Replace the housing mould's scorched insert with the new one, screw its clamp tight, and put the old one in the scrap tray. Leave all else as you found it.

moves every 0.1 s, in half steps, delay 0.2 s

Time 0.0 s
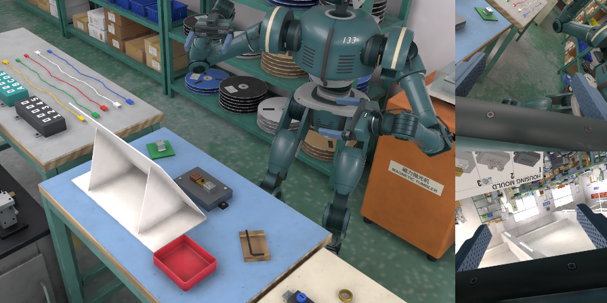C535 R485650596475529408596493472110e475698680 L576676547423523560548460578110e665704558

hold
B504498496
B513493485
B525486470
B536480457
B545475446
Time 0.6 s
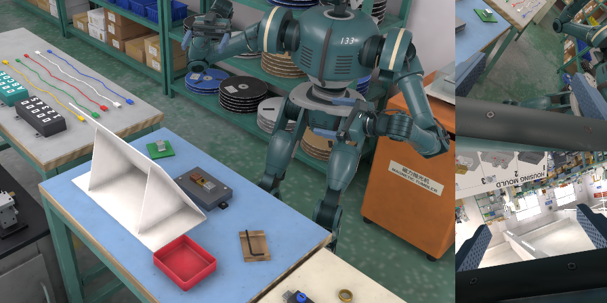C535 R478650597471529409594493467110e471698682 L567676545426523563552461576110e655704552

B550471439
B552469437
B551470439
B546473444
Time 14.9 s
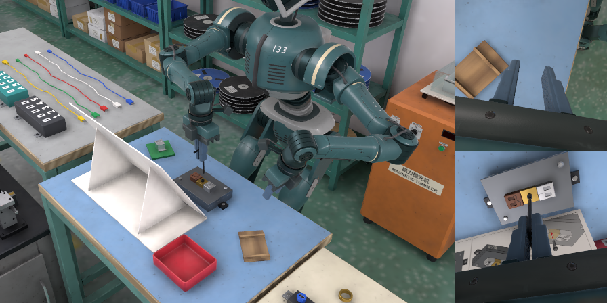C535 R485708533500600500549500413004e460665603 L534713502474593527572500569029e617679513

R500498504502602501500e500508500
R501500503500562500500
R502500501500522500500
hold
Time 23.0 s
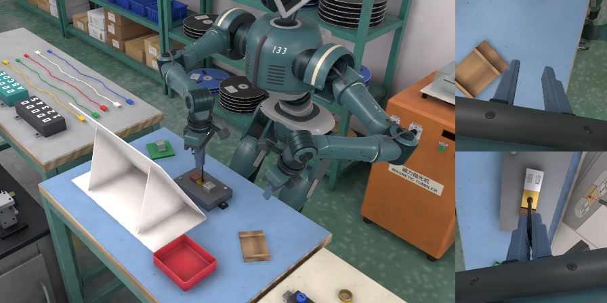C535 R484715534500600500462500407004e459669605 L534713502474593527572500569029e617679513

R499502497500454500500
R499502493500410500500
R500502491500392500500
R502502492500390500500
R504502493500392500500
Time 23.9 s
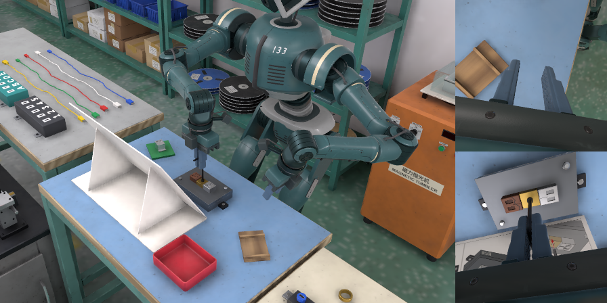C535 R485715532500600500583500444004e461666603 L534713502474593527572500569029e617679513

R507502499501392498500
R509502500499392497500
R508502502498392499500
R507502504500390500500
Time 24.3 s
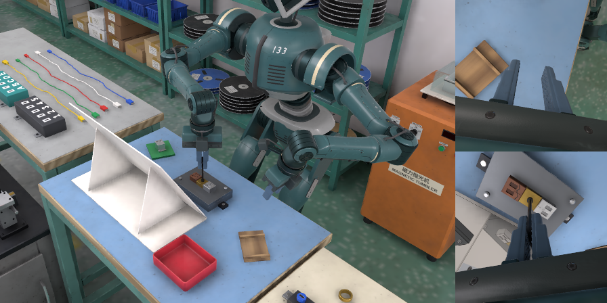C535 R487715532500600500598500522004e461665602 L534713502474593527572500569029e617679513

R506502506501390498500
R503502506501392498500
R503502506501392498500
R502502508500390500500
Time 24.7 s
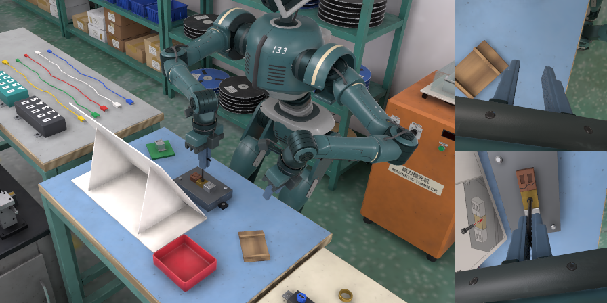C535 R488715533500600500551500586004e461665603 L534713502474593527572500569029e617679513

R501502507500392500500
R498502508501392498500
R496502507501392498500
R496502507500390500500
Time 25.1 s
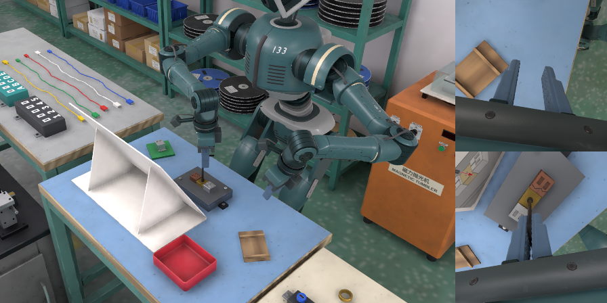C535 R488715534500600500472500596004e459664604 L534713502474593527572500569029e617679513

R494502506500390500500
R494502503500392500500
R494502503502392501500
R493502501500390500500
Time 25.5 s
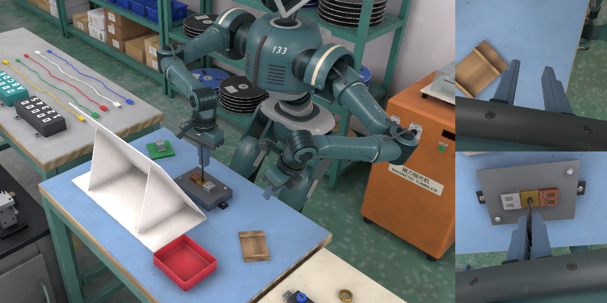C535 R487715536500600499410500545004e458664605 L534713502474593527572500569029e617679513

R493500501501400498500
R496494500
R500490500500502500500
R504490500501554503500 L500500500
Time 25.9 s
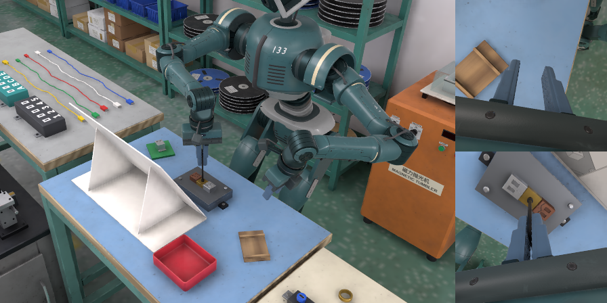C535 R486715536501600500402501482004e457663605 L534713502474593527572500569029e617679513

R506496501501588503500
R507500499500604500500
R506500497500606500500e504510497 Le499500502
R506500497500608500500
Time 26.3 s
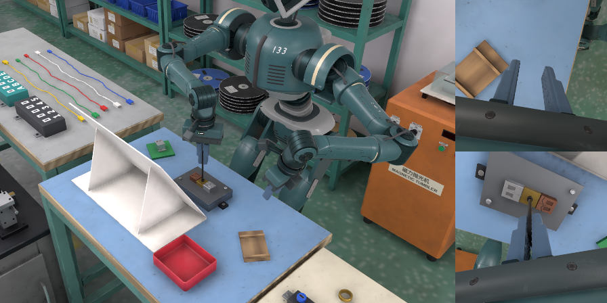C535 R487713536500600500407500537004e458662605 L534713502474593527572500569029e617679513

R506500494500608500500
R504500493500606500500
R504500493500606500500
R501500494499608502500
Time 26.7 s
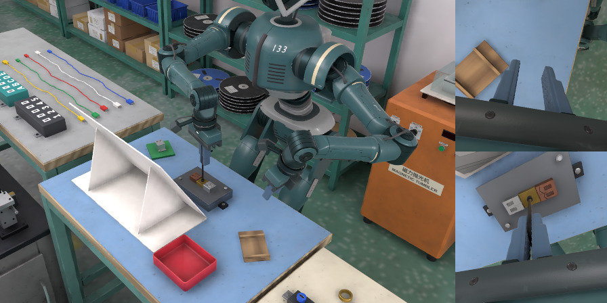C535 R488713534500600500463500593004e459664604 L534713502474593527572500569029e617679514

R499500493499608502500
R498500492500606500500
R497500494500606500500
R496500495500608500500
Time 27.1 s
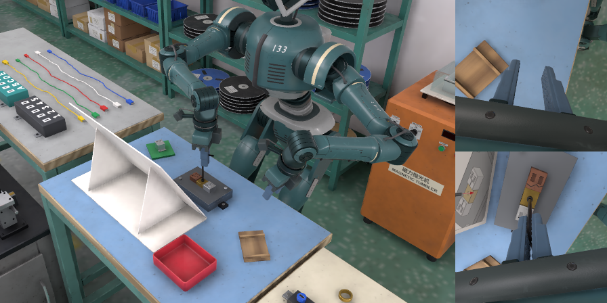C535 R488713533500600500541500591004e461664603 L534713502474593527572500569029e617679514

R496500495500608500500
R495500497500606500500
R493500496502606501500
R492500498502608501500
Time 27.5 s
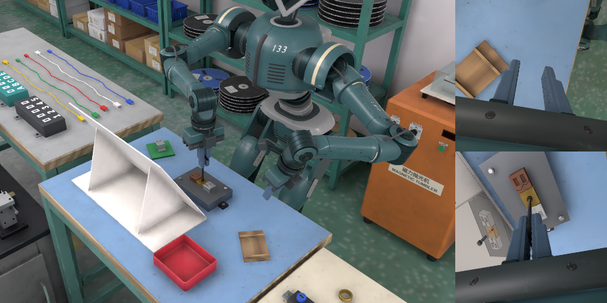C535 R487714532500600500594500533004e461664603 L534713502474593527572500569029e617679514

R495500502499606502500
R494500503499606502500e495512504
R494500503500608500500
R493500505502608501500
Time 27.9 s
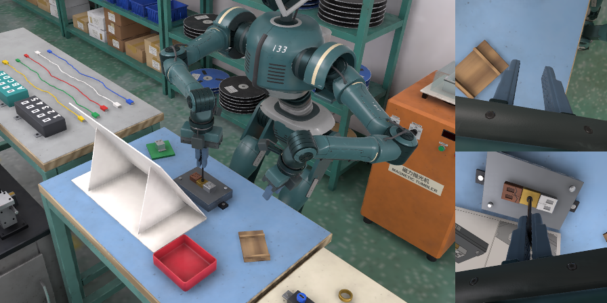C535 R486713532500600500589500455004e461665603 L534713502474593527572500569029e617679514

R494500506502606501500
R497500505500606500500
R497500505500608500500
R499500506500608500500
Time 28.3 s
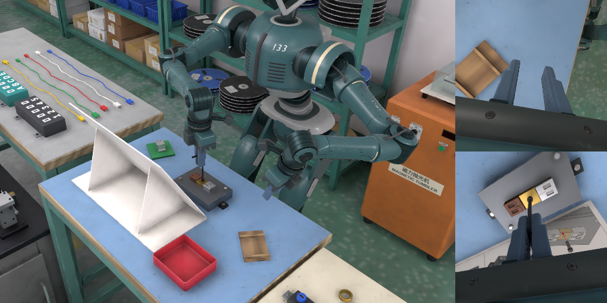C535 R484714533500600500529500404004e460667604 L534713502474593527572500569029e617679514

R501500507502600501500
R502500505502562501500
R501502503
R500508500
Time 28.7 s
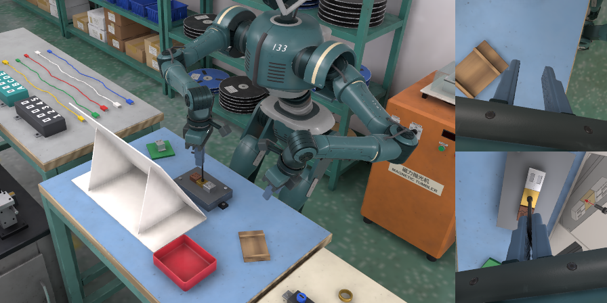C535 R484714534500600500464500407004e459667604 L534713502474593527572500569029e617679514

R500510500
R500506500
R500502500
hold
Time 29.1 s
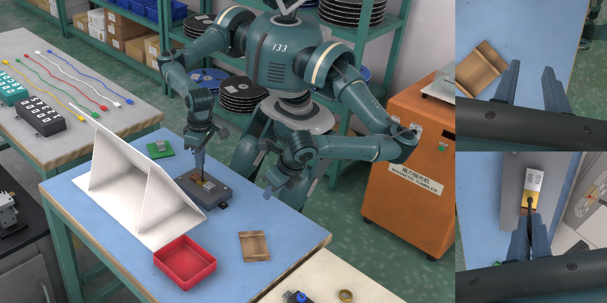C535 R484715534500600500463500407004e459668605 L534713502474593527572500569029e617679514

hold
R499502497500456500500
R498502495500410500500
R499502493500392500500
R501502494500390500500
R504502493498390499500
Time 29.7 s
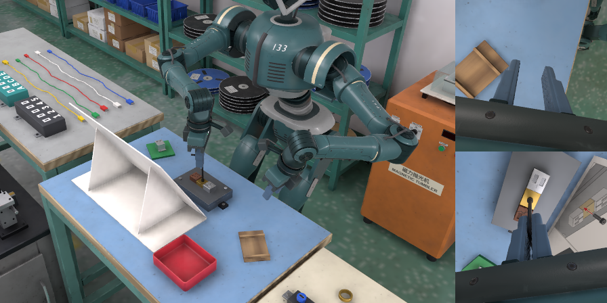C535 R484715534500600500504500400004e459667604 L534713502474593527572500569029e617679514

R504502493500392500500
R506502494500392500500
R506502497500392500500
R506502497499392497500
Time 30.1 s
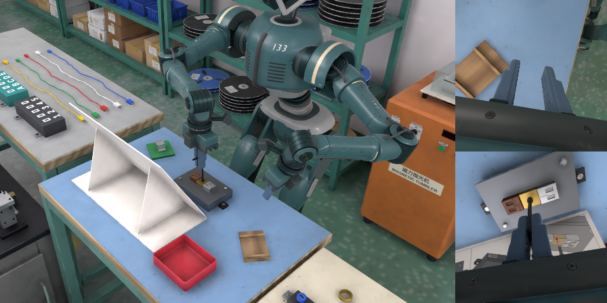C535 R485715532500600500576501435004e461665603 L534713502474593527572500569029e617679514

R507502499499390497500
R509502500500390500500
R508502502500392500500
R507502504500390500500
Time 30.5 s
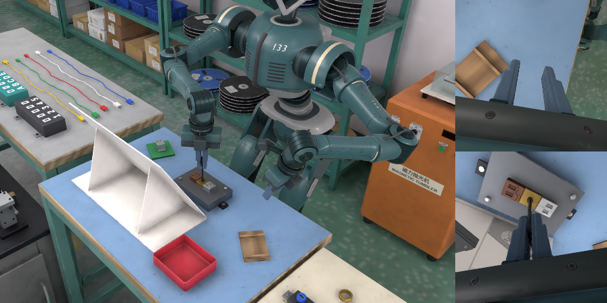C535 R486715532500600500599500512004e461664602 L534713502474593527572500569029e617679514

R506502506499392497500
R504502505501392498500
R503502506501392498500
R502502508500392500500
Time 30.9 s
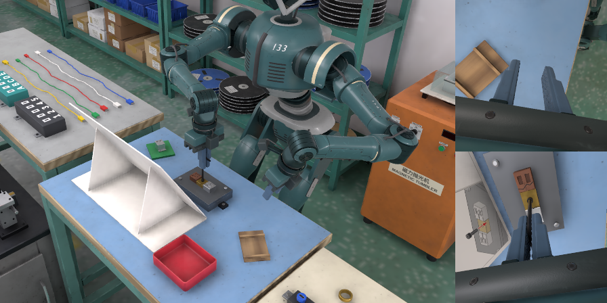C535 R488715533500600500559500581004e461664603 L534713502474593527572500569029e617679514

R501502507500390500500
R499502506501390498500
R498502508501392498500
R496502507500392500500
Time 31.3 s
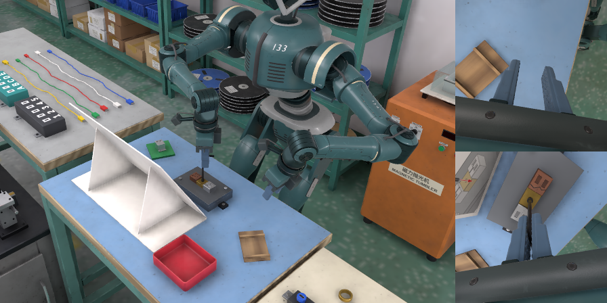C535 R488715534500600500481500598004e460663604 L534713502474593527572500569029e617679514

R494502506500390500500
R494502503501392498500
R494502503501392498500
R495502502500390500500
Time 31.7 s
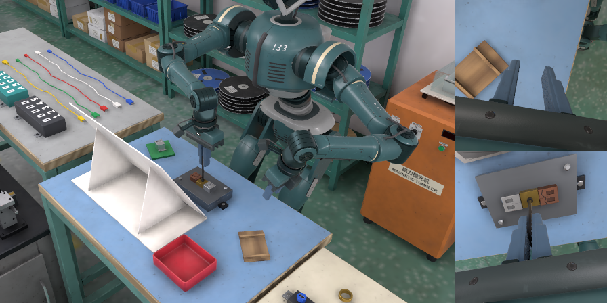C535 R487715535500600500415500553004e458663605 L534713502474593527572500569029e617679514

R495500502500400500500
R497496501500446500500
R500490500500500500500
R504488500500554500500
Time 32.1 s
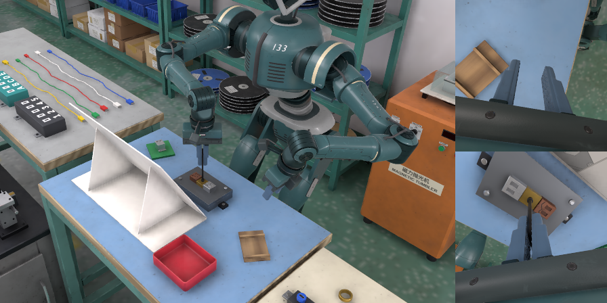C535 R486715536500600500402500483004e457662605 L534713502474593527572500569029e617679514

R507494499500590500500e504504497
R506500497500604500500
R506500497502606501500
R506500497502606501500
